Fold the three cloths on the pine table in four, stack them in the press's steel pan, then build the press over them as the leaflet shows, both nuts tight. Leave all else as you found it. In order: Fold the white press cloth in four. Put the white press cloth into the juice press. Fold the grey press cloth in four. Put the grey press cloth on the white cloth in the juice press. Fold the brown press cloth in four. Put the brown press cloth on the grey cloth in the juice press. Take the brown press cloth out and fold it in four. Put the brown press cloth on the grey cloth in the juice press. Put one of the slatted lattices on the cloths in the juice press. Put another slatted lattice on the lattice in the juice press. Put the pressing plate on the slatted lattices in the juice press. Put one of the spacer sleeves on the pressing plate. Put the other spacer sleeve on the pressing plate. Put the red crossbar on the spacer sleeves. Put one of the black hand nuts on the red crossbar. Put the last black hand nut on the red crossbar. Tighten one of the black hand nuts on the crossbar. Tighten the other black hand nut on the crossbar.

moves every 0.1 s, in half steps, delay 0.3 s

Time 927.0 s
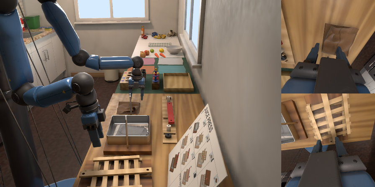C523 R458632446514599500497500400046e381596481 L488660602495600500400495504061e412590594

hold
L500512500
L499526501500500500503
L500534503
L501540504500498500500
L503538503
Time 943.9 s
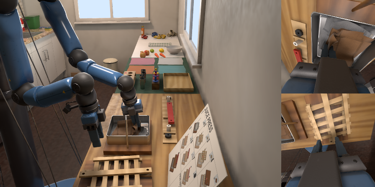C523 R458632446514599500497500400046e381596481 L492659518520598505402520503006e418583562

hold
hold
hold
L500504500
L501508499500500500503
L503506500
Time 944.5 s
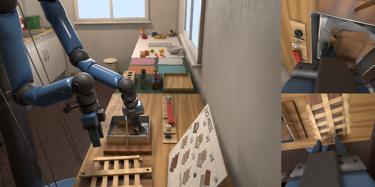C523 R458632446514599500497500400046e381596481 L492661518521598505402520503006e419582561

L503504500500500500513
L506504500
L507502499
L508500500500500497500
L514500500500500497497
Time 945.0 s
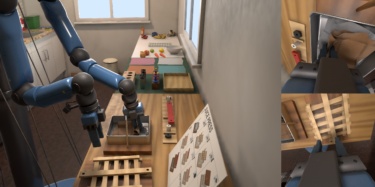C523 R458632446514599500497500400046e381596481 L493663518521598505402520503019e420581561

L517500500500500497500
L516500499499500496508
L514502500
L514500500500500497500
L510498499
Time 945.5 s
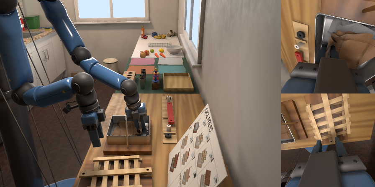C523 R458632446514599500497500400046e381596481 L497663518523597505403523503019e422579559

L503500500
hold
hold
hold
hold
L497486500
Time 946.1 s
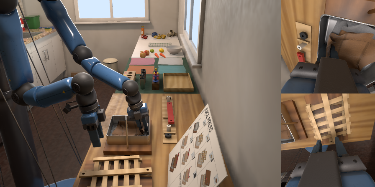C523 R458632446514599500497500400046e381596481 L499663517524597505403524503017e424578558

L496470501500500503500
L490460501
L486452500499500504503
L472450502498500507500
L463448505498500510505
L453454506498500510500
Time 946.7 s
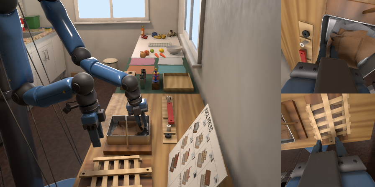C523 R458632446514599500497500400046e381596481 L498656518523597504403523503017e422580560

L450460506497500511507
L450470506497500511500
L456476506497500511500
L463484505497500508500
L472490505497500506500
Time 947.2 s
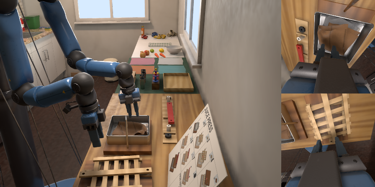C523 R458632446514599500497500400046e381596481 L485643519513599501401513503024e413586566

L484496504
L496498501
hold
hold
L504512493500496503507
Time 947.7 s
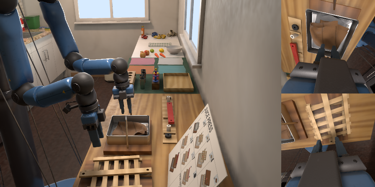C523 R458631446514599500497500400046e381596481 L479640520509600499400509502024e410588568

L509524489499492504515
L512532483497486503500
L516540479496484504524
L517546478496482507500
L517548478496482507503
L516546482497486506500
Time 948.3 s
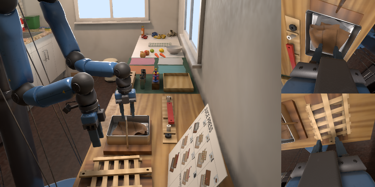C523 R458631446514599500497500400046e381596481 L481646517506600499400506494046e412587566

L512542486499490504500
L507534493500494503500
L504526496499496501500
L501520499
L500514500
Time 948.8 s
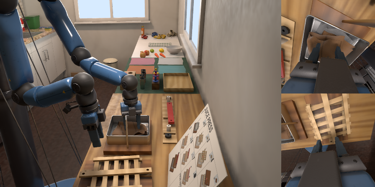C523 R458632446514599500497500400046e381596481 L485659512501600497402500481051e422580560

L500510500
L500506500
hold
L500500500
hold
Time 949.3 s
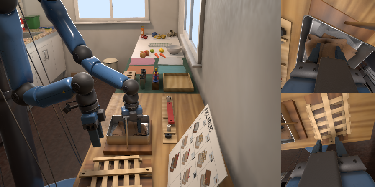C523 R458632446514599500497500400046e381596481 L486664512500600496402499480051e425578558

hold
L496498499500504500500
L492500500500510500500
L489500500500512500500
L490500498500510500500
L490500498500510500500
L492498500500512500500
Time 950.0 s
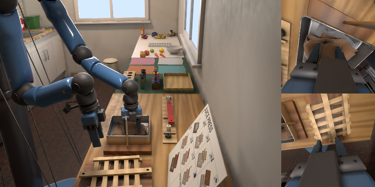C523 R458632446514599500497500400046e381596481 L484664512500600496401500485051e423579559

L490500501500512500500
L490500501501510501500
L489500500501510501500
L492500500500510500500
L494500500
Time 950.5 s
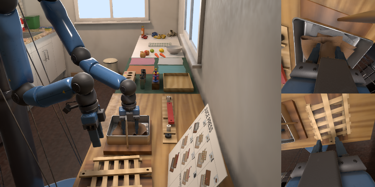C523 R458632446514599500497500400046e381596481 L482664512500600496400500494051e421580559

hold
hold
hold
hold
L496500501500506500500
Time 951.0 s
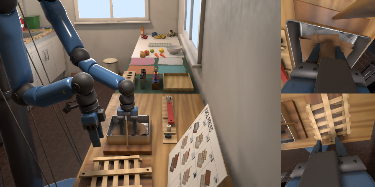C523 R458632446514599500497500400046e381596481 L480664512499600497400499501051e420581560

L490502501500512500500
L487502501500514500500
L486500503500514500500
L487500504500514500500
L489500503500514500500
L490500501500514500500
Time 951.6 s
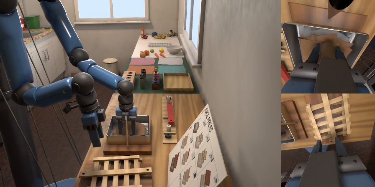C523 R458632446514599500497500400046e381596481 L478664512499600497400499509051e419582560

L489500503500512500500
hold
L497500500500502500500
hold
hold
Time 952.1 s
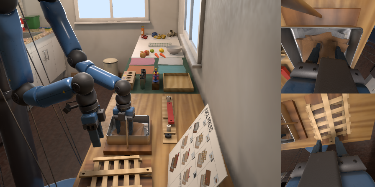C523 R458632446514599500497500400046e381596481 L475664513499600497402499521051e416584562

hold
L500494500500500500497
L500490500500500500490
L499486501
L500482500
L500482497496496501487
L503482494493494501480
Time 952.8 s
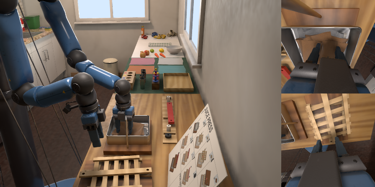C523 R458632446514599500497500400046e381596481 L475663512499600497402500522051e415584562

L504482490490490501500
L509482483486486500489
L509488480484486501500
L506492480484486501497
L505494482484488501500
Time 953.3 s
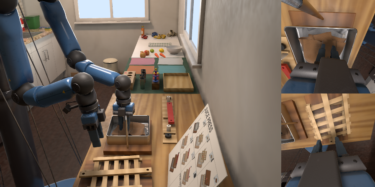C523 R458632446514599500497500400046e381596481 L476658510499600490401500515015e414585564

L503496483487490501495
L502498487490494501500
L500500492493496501500
L500500494496498501500
hold
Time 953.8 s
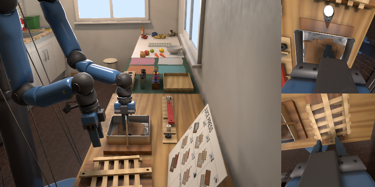C523 R458632446514599500497500400046e381596481 L478656505500597477400501504000e414586565

hold
hold
L500510492
L500520483
L502522484
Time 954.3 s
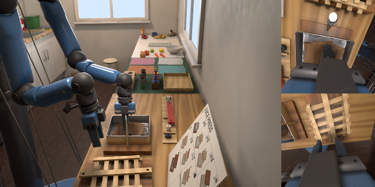C523 R458632446514599500497500400046e381596481 L478656504499597474400500503000e414586565

L500520489
L499518493
L500516497
L499512501
L496510501
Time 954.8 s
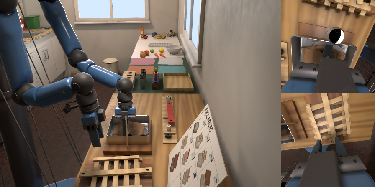C523 R458632446514599500497500400046e381596481 L478661501499597475400500503000e417584563

L493506501
L487502501
L487498501
L489498503
L489500503
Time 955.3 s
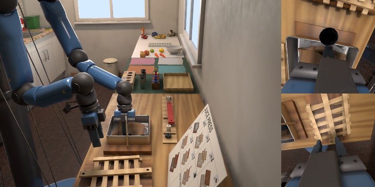C523 R458632446514599500497500400046e381596481 L477664501499597474400500503000e417583562

L486500503
L489498503
L489498503
L487500504
L487500504
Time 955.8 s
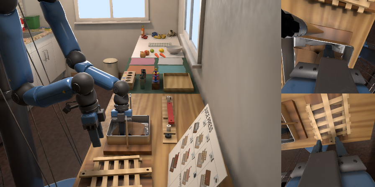C523 R458632446514599500497500400046e381596481 L474664502499597474400500503000e414585564

L489500503
L489500503
hold
hold
hold
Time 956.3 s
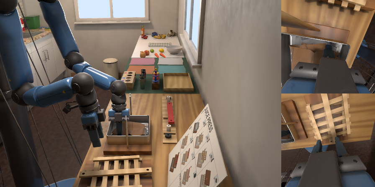C523 R458632446514599500497500400046e381596481 L470664503499597474400500503000e411587566

L500498500
hold
L501494499
L503490497
L506484497
L506482497
L513486496
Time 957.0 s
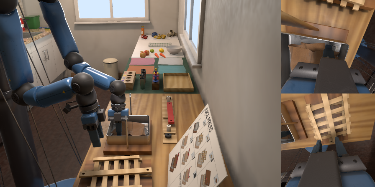C523 R458632446514599500497500400046e381596481 L470663503499597474400500503000e410588566

L521492496
L527498496
L530504496
L523508498
L513510499
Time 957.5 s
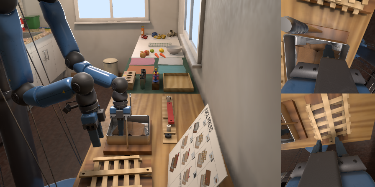C523 R458631446514599500497500400046e381596481 L473660502499597474400500503000e412586565

L504512499
L500514500
L499514499
L500512500
L500510500
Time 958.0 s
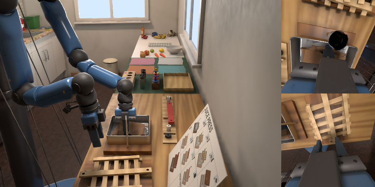C523 R458632446514599500497500400046e381596481 L478662501499597474400500503000e417583562

L500506500
hold
hold
L500500500
hold
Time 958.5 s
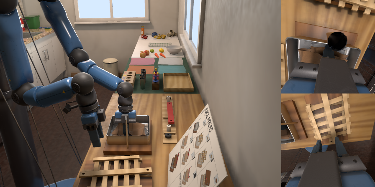C523 R458632446514599500497500400046e381596481 L478665501499597474400500503000e418582561

L500500500
L496502501
L493502501
L490502501
L487502501
L487500504
L489500503
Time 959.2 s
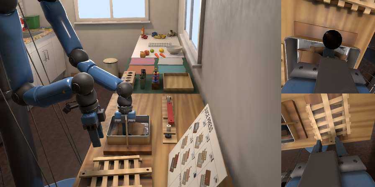C523 R458632446514599500497500400046e381596481 L477666501499597474400500503000e417583562

L490500501
L490500501
L493502501
hold
hold
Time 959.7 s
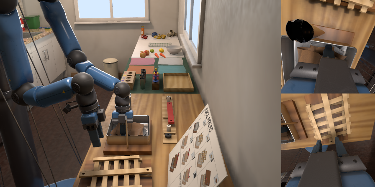C523 R458632446514599500497500400046e381596481 L475666501499597474400500503000e415585563

hold
L504500499
L510500499
L513500499
L511500497
L511500497
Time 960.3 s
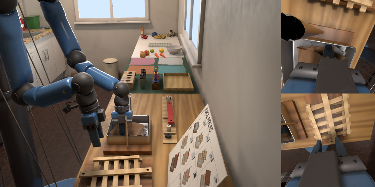C523 R458631446514599500497500400046e381596481 L475666501499597474400500503000e415584563

L513500499
L511500500
L510500499
hold
hold
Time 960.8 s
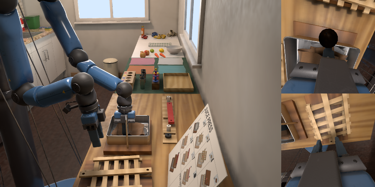C523 R458632446514599500497500400046e381596481 L478666501499597474400500503000e418583562

L500502500
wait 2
L500496500
L500490500
L499486501
L496482501499500499510
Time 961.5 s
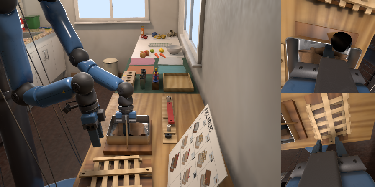C523 R458631446514599500497500400046e381596481 L479666501499597474400500503000e419582561

L491482503499502499500
L484486504500508500526
L482488504500512500500
L476492504500516500539
L476494504501516501500
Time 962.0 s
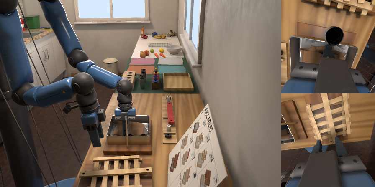C523 R458632446514599500497500400046e381596481 L477662501499597474400501504000e416584563

L479494504500512500540
L484496504500510500540
L489498503500508500527
hold
hold
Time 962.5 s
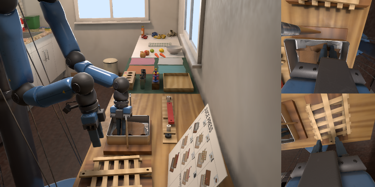C523 R458632446514599500497500400046e381596481 L471660503496597474402500517026e412587566

hold
L501502499500496500500
L503506497500492500500
L504510496500488500500
L506512494500486500500
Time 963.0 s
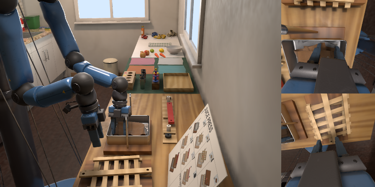C523 R458632446514599500497500400046e381596481 L470659503495597475402500520046e411587566

L506512494500488500500
L504512496500492500500
L503510497
L501510499
L499510499
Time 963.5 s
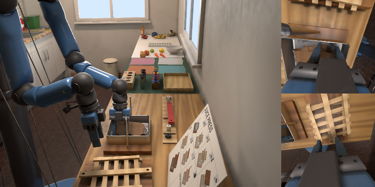C523 R458632446514599500497500400046e381596481 L472663501498597474400500509046e412586564

L497508500
L499506501
L500506500
L500504500
L499502501500500500495
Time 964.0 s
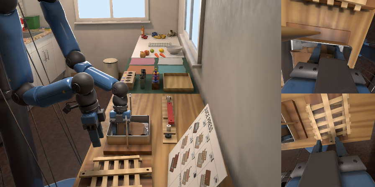C523 R458632446514599500497500400046e381596481 L472665501498597474400500508046e413586564

L497502500
L496502501500500500490
L493504501
L494502500500500500497
L494502500
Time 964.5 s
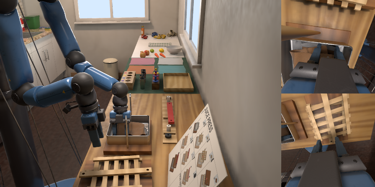C523 R458632446514599500497500400046e381596481 L472665501498597474400500508038e413586564

L496502501500500500496
L496502501
L494502500500500500496
L494502500
L496502501500500500496
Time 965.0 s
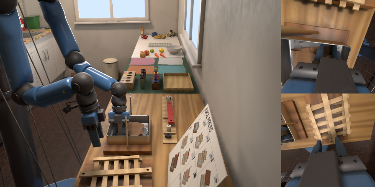C523 R458632446514599500497500400046e381596481 L471666501498597474400500508029e412586564

L494502503
L496502501500500500496
L494502500
L494502500
hold
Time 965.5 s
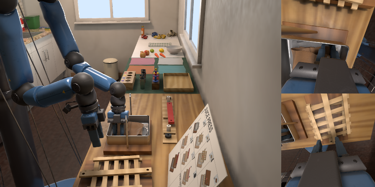C523 R458631446514599500497500400046e381596481 L469666501498597474400500508018e411587565

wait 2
L497500503
L497498503499498501503
L499494501
L500488500500500500505
L500480500
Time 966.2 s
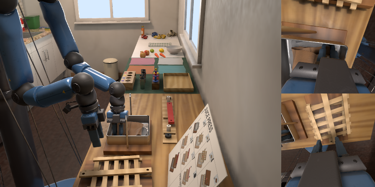C523 R458632446514599500497500400046e381596481 L469665501498597474400500508018e410587565

L500476500501500499509
L503470506504500499500
L503464511509498497509
L505458517510498496500
L505456523507498496509
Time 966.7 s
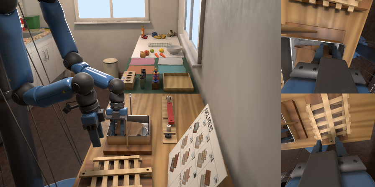C523 R458632446514599500497500400046e381596481 L469660502499597475400501508032e409588566

L505454526507498496500
L508452528510498496516
L509452530511496495500
L508456534514496492514
L508460534513496490500
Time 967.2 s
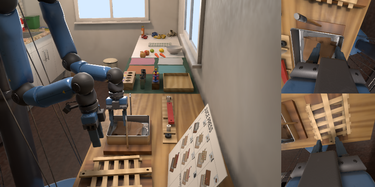C523 R458632446514599500497500400046e381596481 L470648507503598482400504506057e407589568

L508464531511496492506
L507472527509496494500
L504480521507498496500
L501490513
hold
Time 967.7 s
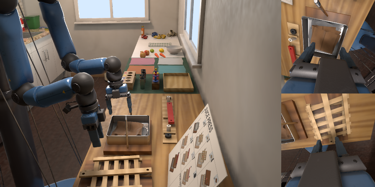C523 R458632446514599500497500400046e381596481 L472636517511599494401511503084e405590570

hold
hold
R501506499 L496484504500500497500
R504512499500500503500 L488466511499500496500
R507516496500498503500 L486456520499500493500
R509520494500498503497 L485452525497500491500
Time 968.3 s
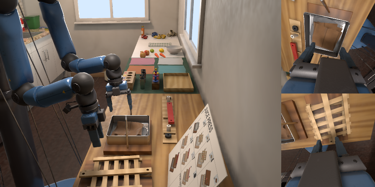C523 R458632446514599500497500400046e381596481 L473635519512599496401512503084e404591571

R511524495500498503500 L488458534497500491500
R513524493499498504500 L495468541499500493500
R513524493499498504500 L499478548500500494500
R517524492500496503500 L500486558
R519524493500496503500 L503490567500500497500
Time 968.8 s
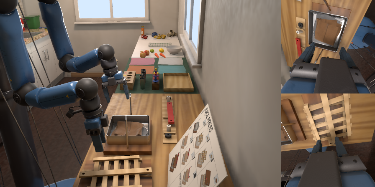C523 R460638445511599500499500400043e385596479 L469623526520598494402520502084e398593576

R517522492499498504500 L503492572500500497500
R517520492499498504500 L502494571500498497500
R516522493501498504500 L503498569
R516522493501496504500 L509500567501500499500
R516522493499496504497 L514500564503500500500
